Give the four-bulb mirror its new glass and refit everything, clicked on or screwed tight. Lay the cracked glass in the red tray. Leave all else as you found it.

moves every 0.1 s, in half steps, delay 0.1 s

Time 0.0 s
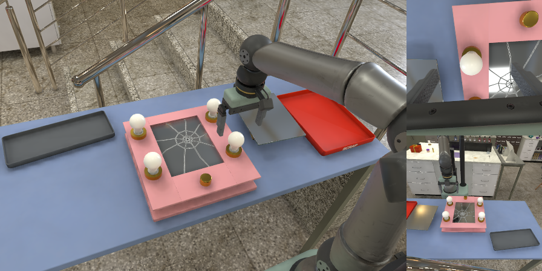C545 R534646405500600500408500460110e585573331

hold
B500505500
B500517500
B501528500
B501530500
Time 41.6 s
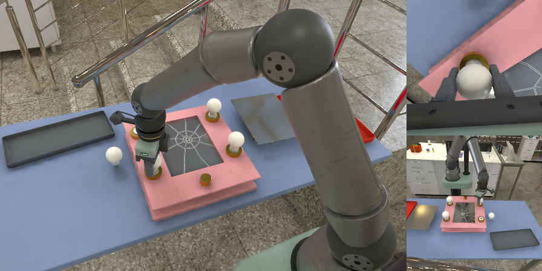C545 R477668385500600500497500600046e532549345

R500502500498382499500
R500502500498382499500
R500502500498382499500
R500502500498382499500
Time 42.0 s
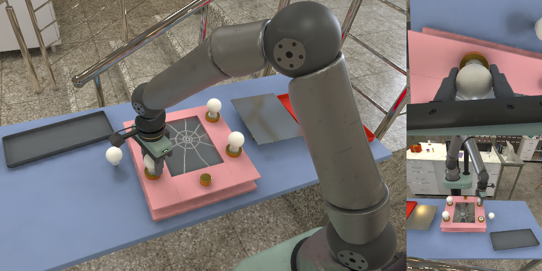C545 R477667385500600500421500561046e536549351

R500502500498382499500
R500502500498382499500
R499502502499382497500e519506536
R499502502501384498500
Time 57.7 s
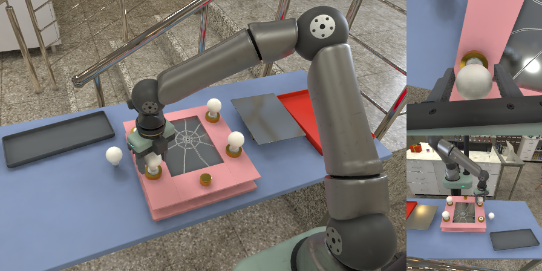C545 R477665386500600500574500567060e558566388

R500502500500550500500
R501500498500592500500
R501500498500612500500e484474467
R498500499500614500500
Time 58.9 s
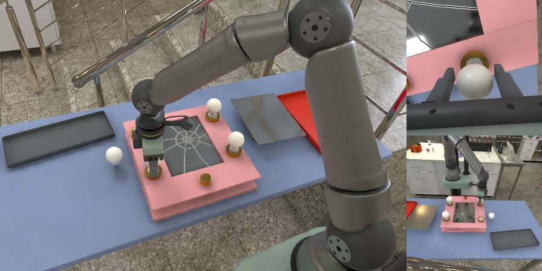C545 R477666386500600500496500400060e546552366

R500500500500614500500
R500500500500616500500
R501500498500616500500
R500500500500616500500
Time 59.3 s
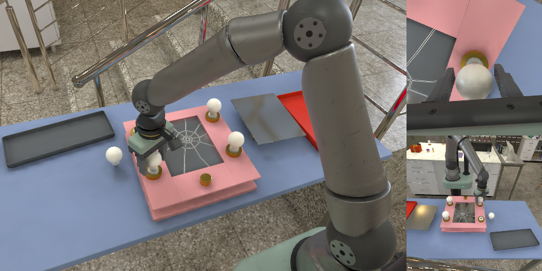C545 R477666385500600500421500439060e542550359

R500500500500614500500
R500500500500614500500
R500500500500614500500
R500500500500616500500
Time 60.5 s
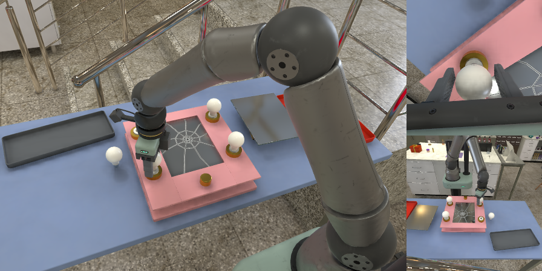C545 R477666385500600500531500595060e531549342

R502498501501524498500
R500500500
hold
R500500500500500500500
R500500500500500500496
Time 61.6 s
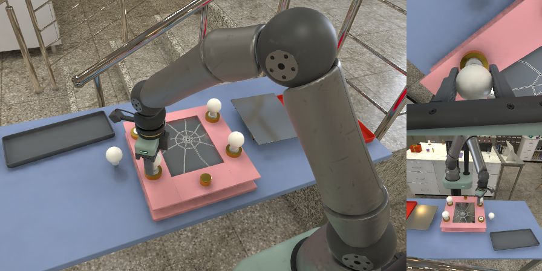C545 R477666385500600500497500600045e533549345

R500498500500390500500
R500498500498390499500e522500531
R500498500498390499500
R500498500498392499500
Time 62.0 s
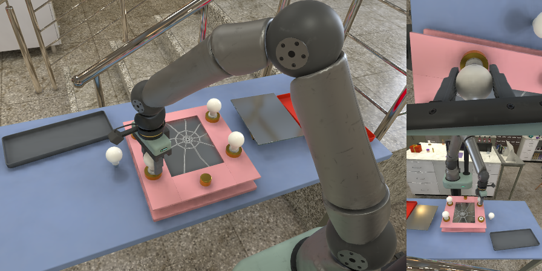C545 R477666385500600500431500572045e536549349

R500498500498390499500
R499498502498390499500
R499498502498390499500
R499498502498390499500
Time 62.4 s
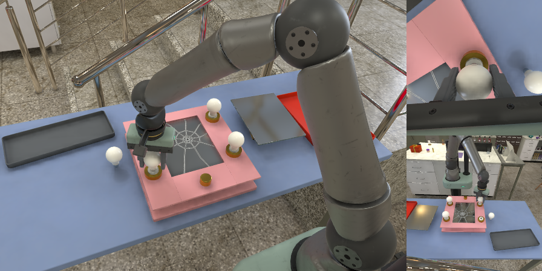C545 R477666385500600500401500487045e540549356

R499496502500390500500
R499496502500390500500
R499496502500390500500
R499496502500390500500e520510535
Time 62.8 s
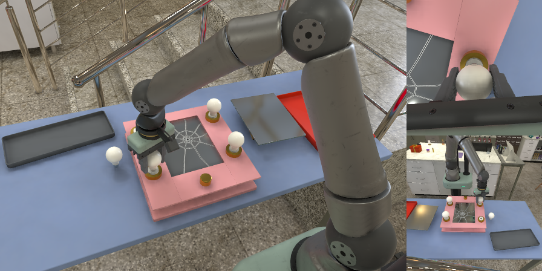C545 R477666385500600500435500424045e543550361

R499496502500390500500
R497496501500390500500
R497496501500390500500
R498496499500390500500
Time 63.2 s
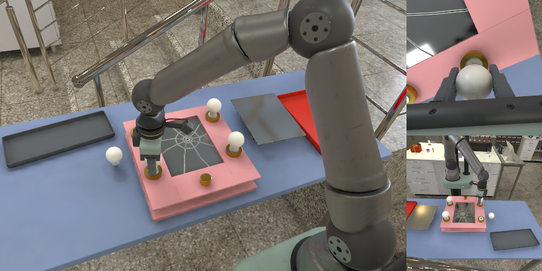C545 R477666385500600500523500403045e548553370

R498496499500390500500
R498496499500390500500
R498494499500390500500e522522540
R498494499500390500500
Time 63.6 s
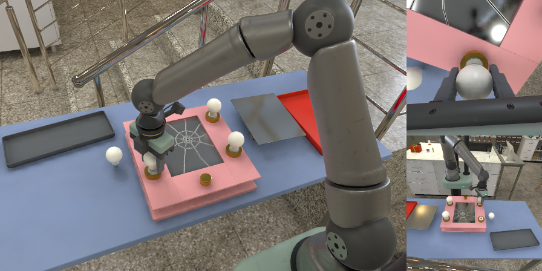C545 R477665386500600500588500452045e552557377

R498494499500390500500
R500496500500390500500
R502502501498390499500
R501502498498396499500
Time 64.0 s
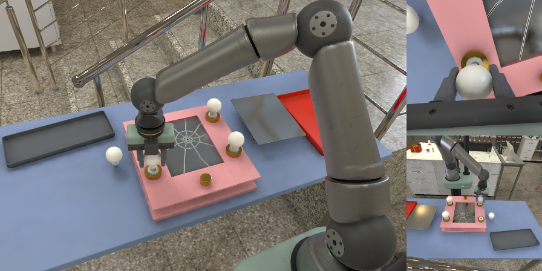C545 R477664386500600500594500533045e557563385

R501500498500436500500
R500500500500478500500
hold
hold
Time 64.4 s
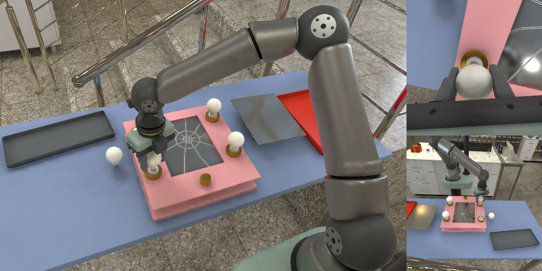C545 R477664385500600500574500567045e558565388

R500488500
R500476500
R500472500
R499472497500504500500
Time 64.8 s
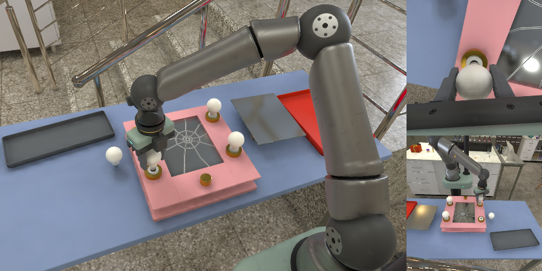C545 R477661386500600500574500567045e559564386

R495476491500522500500e500490489
R491484485500542500500
R487492479500570500500
R486496477500594500500
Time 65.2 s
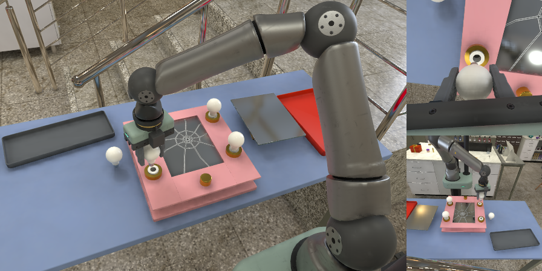C545 R476657383500600500588500548045e557560382

R486500477500604500500
R485502478500610500500
R484502476500612500500
R484502476500610500500
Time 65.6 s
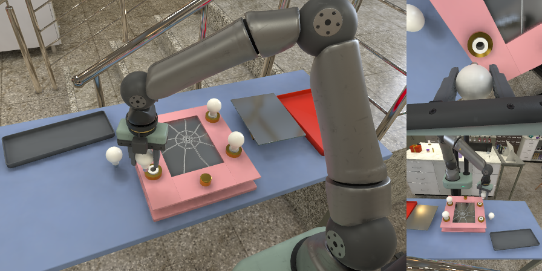C545 R472657378500600500595500470045e550554372

R486504477500612500500
R486504477500612500500e474488465
R486502477500612500500
R485504478500612500500
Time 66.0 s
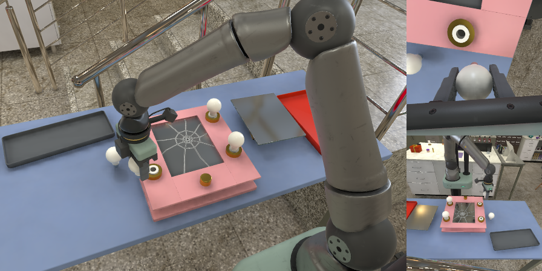C545 R469658373500600500541500409045e545551363

R485506478500610500500
R485508478500610500500
R485510478500612500500
R487512479500612500500
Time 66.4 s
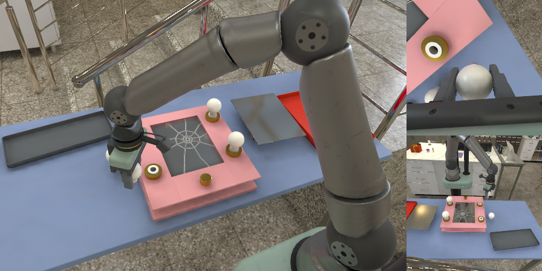C545 R466659368500600500459500409045e539549355

R488516482500612500500
R490520483500610500500
R493522486500602500500
R495524491500592500500
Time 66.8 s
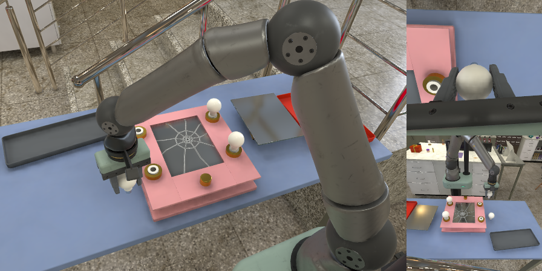C545 R464663365500600500408500461045e534549350

R496526494500566500500
R497528497500538500500
R500526500500516500500e488510508
R500526500e491512511
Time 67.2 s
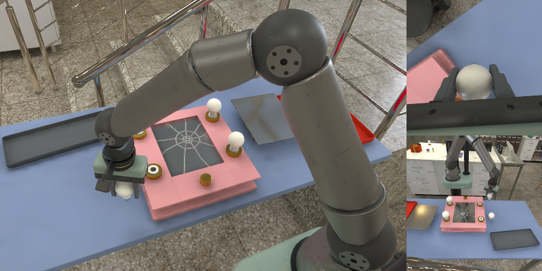C545 R463669363500600500401500512045e529552347

R500528500e488512508
R501528498500500500500e487510505
R500528500e487510505
R502528501e487512505
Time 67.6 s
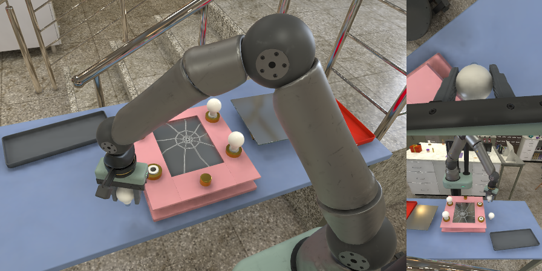C545 R463675363500600500401500513045e526554349

R500526500e487512505
R500524500e490512504
R500516500e492508503
Re497502501
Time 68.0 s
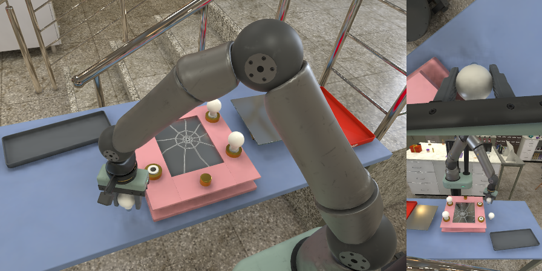C545 R463681363500600500401500513045e524557350

hold
hold
R500506500
R500514500
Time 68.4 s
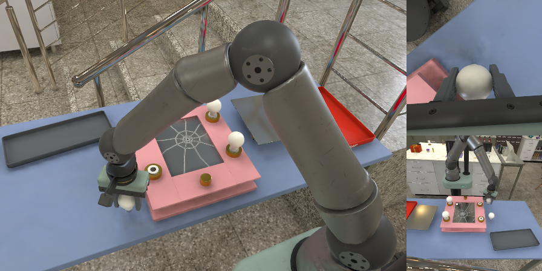C545 R463681363500600500401500513045e523557350

R500514500
R500510500
R500506500
R500502500502500501518
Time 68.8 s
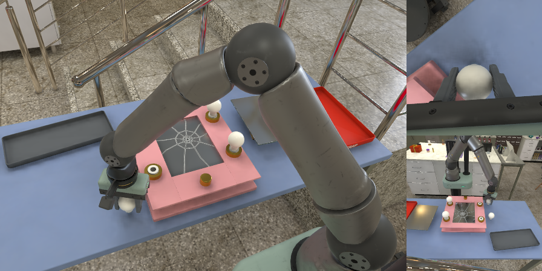C545 R463684363500600500401500513045e522558350

hold
hold
hold
R500496500
R500474500
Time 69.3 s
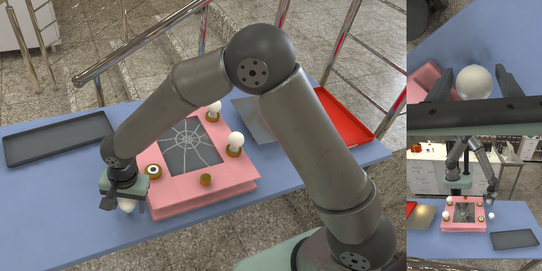C545 R463684363500600501401500513063e522558349

R500450500
R500438500
R499430502500504500500
R505416509500514500500
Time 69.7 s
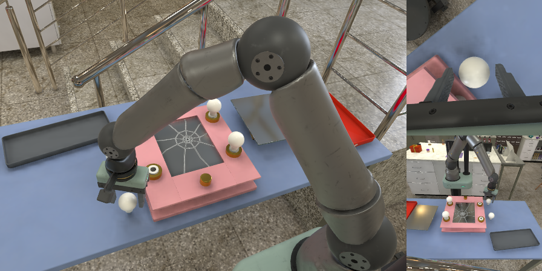C545 R463673363500600501401500513063e529552347

R514406519500528500500
R530416541498544499500
R543434562498558499500
R553460579500566500500
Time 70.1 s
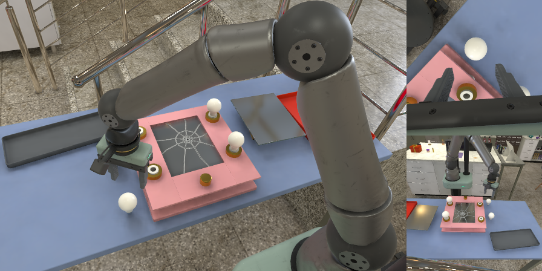C545 R466656368500600500406500533063e537546344

R560482584500566500500
R562496589500566500500
R562500589500568500500
R561500587500568500500
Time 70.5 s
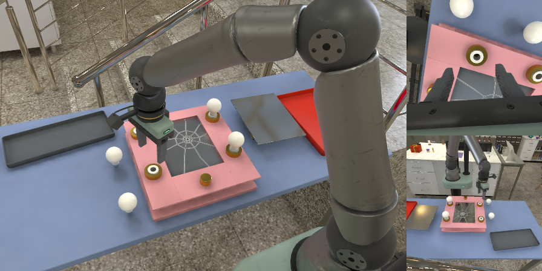C545 R480650389500600500439500579063e544543346

R562500589501566498500
R564500590501566498500
R562500589500566500500
R562500589500566500500e507510534
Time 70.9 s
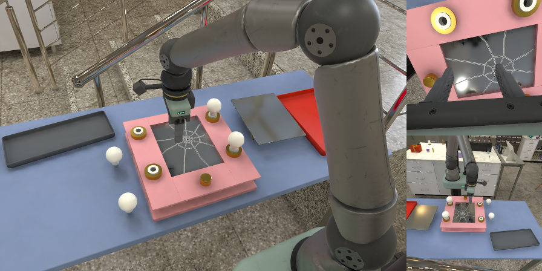C545 R494650408500600500485500599063e545545351

R562500589502568501500
R564502588500568500500
R561500587500566500500
R560500589501564498500
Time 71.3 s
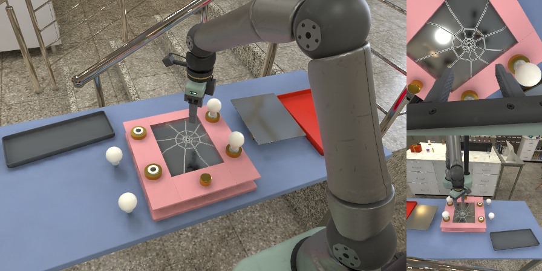C545 R508650428500600500537501593063e546548359

R558502583501558498500
R546506565502542501500
R531510544502528501500
R514506519
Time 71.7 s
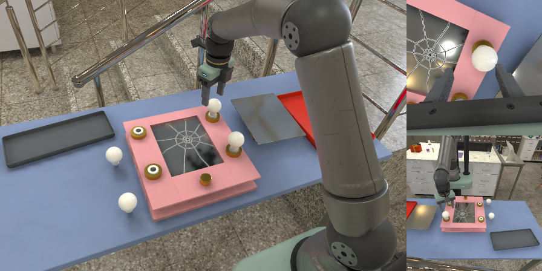C545 R518651443500600500567500574063e545552366

R504502506
R500500500500500500500
hold
R500504500500506500500
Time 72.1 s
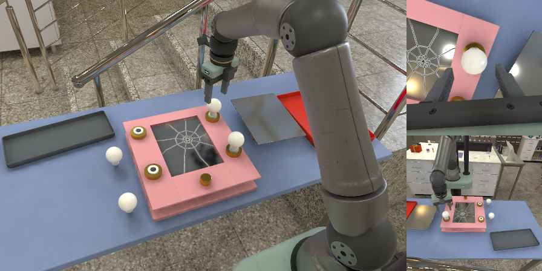C545 R520652445500600500571500570063e545553368

R497522501500536500500
R497542501498562499500
R497550501499546497500e465524507
R500550500e470522509
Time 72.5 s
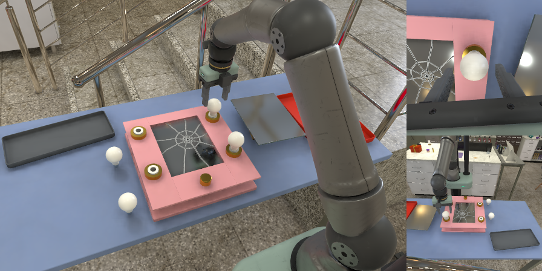C545 R520659446501600499590500544063e540557369

R500548500
R500544500502500501479
R500526500
hold
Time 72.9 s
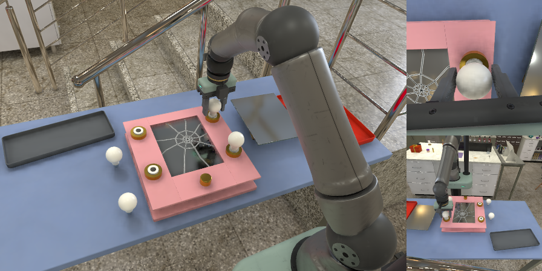C545 R520667446500600500590499544046e537560371

R500504500
R500504500498492499500
R500504500498450499496
R500504500499406502500
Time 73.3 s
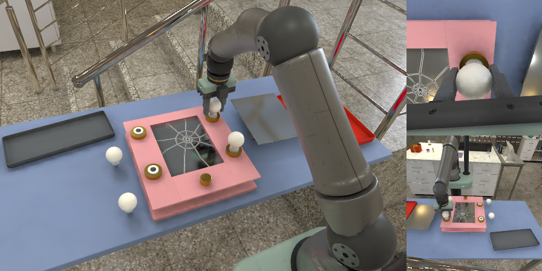C545 R520667446501600500583499556046e538560372

R500504500499386502500
R500504500500382500500
R500504500498382499500
R500504500498382499500
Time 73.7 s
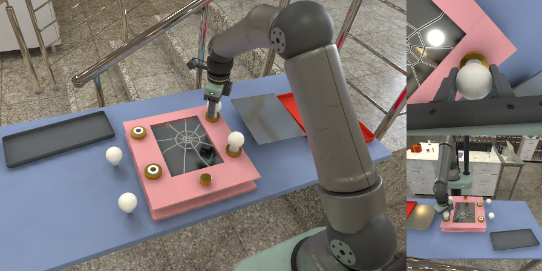C545 R520667446500600500522500598046e543558374

R498504499497382501500
R498504499497382501500
R500504500498382499500
R501504498498382499500
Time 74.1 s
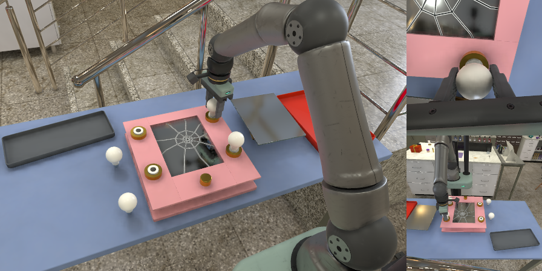C545 R520667446500600501430500572046e552558378

R501504498498382499500e539504521
R501504498498382499500
R501504498498382499500
R501504498498382499500
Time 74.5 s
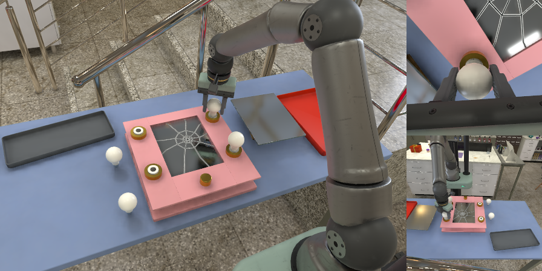C545 R520667446500600501400500503046e558558381

R501502498499382497500
R501502498499382497500
R501502498499382497500
R501502498501382498500
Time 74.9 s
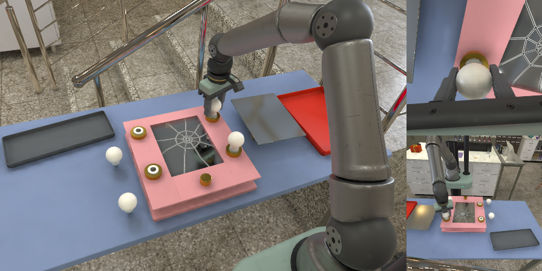C545 R520667446500600500442500418046e566560385

R500502500500382500500
R500502500500384500500e539518521
R500502500500384500500
R500502500500382500500
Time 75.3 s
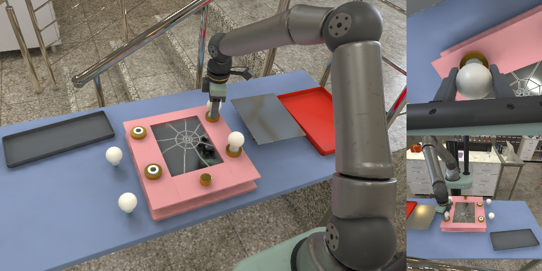C545 R520667446500600500515500401046e572562388

R500502500500382500500
R500502500500382500500
R500502500500382500500
R500502500500388500500
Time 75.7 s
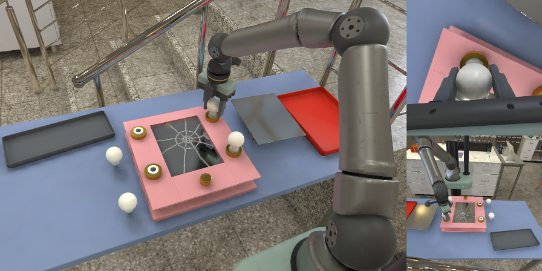C545 R520667446500600500586500449046e579566392

R500502500500414500500
R500502500498444499514
R500502500500472500500
hold
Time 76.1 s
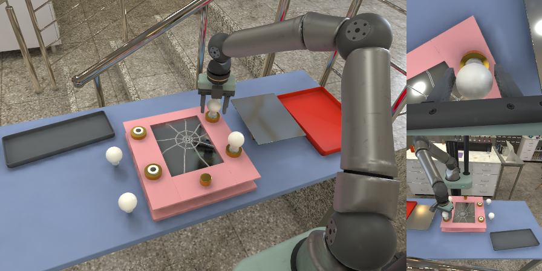C545 R520667446500600500600500502060e583570394

hold
R500500500500508500500e503504503
R500500500500548500500
R500500500500592500500
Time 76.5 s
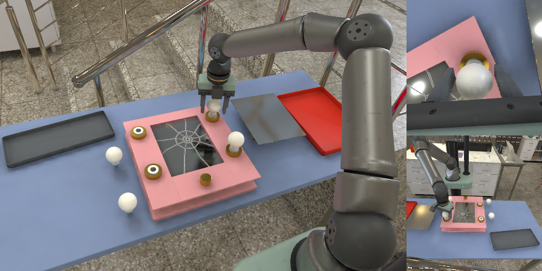C545 R520667446500600500599500488060e583569394

R498498499500612500500
R500500500500616500500
R501500503500616500500
R500500500500616500500
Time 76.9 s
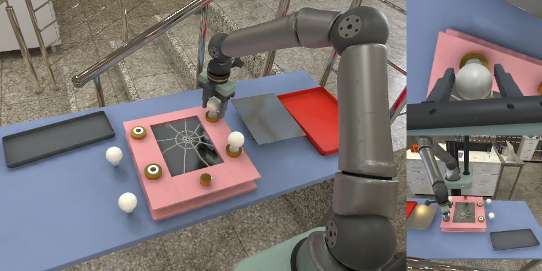C545 R520667446500600500555500417060e576564390

R500500500500614500500
R500500500501614498500e471488486
R500500500501616498500
R500500500500616500500
